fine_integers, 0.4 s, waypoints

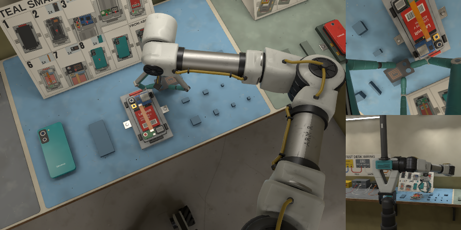R 556 -243 16, 0 0 -100, 88 48 1, 41, tips 0 -27 167, 23 13 167, -24 14 167. Base. Camera 115 -80 993, 33 -14 -93, -42 -91 -1
55649,-24290,1588,15946,27039,75,4135,0,-2702,16688,2283,1325,16745,-2385,1431,16739,0,0,0

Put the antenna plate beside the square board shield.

54345,-14960,1358,15948,27055,69,2640,0,-2439,16646,1909,1132,16601,-1997,1148,16607,8,8,-1
